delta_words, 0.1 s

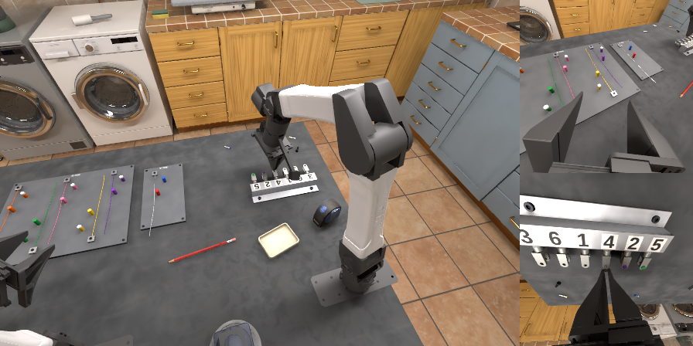R 44 591 535, -14 96 24, -86 0 -51, 7. L -485 532 261, 30 52 80, 92 7 -38, 75. Camera 642, 0 76 65, 100 0 0

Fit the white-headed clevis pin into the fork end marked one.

R up 17 tipaway 0 close 7 L right 0
